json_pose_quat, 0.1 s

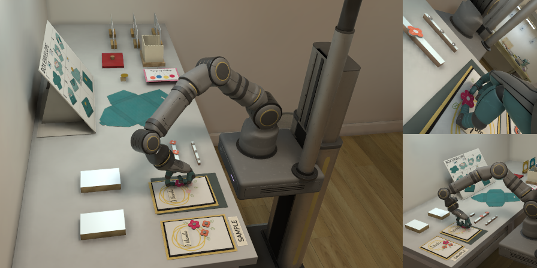R 381 203 7, 0 0 -100, -100 -3 0, 15, tips 13 20 91, 14 58 92, 5 37 59. Base. Camera 587 1155 900, -22 -79 -58, -97 21 7
{"arm": {"position": [0.381, 0.203, 0.007], "rotation": [0.001, -0.719, 0.695, -0.002], "gripper": 0.015, "thumb": [0.013, 0.020, 0.091], "index": [0.014, 0.058, 0.092], "middle": [0.005, 0.037, 0.059]}, "base": [0.000, 0.000, 0.000]}

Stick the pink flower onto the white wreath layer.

{"arm": {"position": [0.383, 0.203, 0.006], "rotation": [0.001, -0.728, 0.686, -0.002], "gripper": 0.013, "thumb": [0.013, 0.020, 0.090], "index": [0.014, 0.057, 0.091]}}
